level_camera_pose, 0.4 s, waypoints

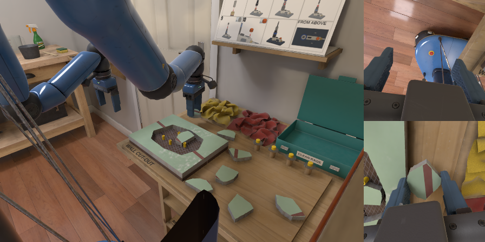R 35 431 827, -1 100 -1, 52 1 85, 50. L -320 407 850, 0 100 0, 78 0 -63, 94. Base. Camera 1318, -2 50 86, 100 4 0
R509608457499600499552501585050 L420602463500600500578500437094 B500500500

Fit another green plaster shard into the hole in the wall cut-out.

R494607436498600498569502573041
